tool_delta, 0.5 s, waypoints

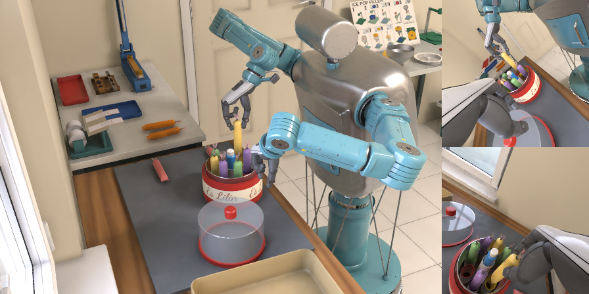R 17 698 1305, 3 98 -20, -97 -1 -24, 11, tips 15 27 124, 15 63 125, 6 43 69. L 83 718 1041, 0 100 0, 44 0 -90, 16, tips 15 -25 125, 15 -69 125, 7 -43 74. Base. Camera 928, -2 51 86, 100 4 0

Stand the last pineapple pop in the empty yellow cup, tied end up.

R497500515500500500489t500504499i500496499m500500500 L500500500500500500501t500500500i500500500m500500500 B500500500
